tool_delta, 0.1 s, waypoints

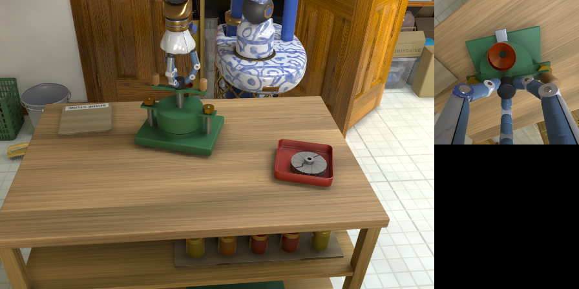R -94 574 1090, 0 100 0, 59 0 -81, 23, tips 0 -19 147, 17 9 146, -17 9 146. Base. Camera 761, 1 59 81, 100 -2 0

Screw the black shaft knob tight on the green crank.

R500502499500500559486t500515493i483491491m517491490 B500500500
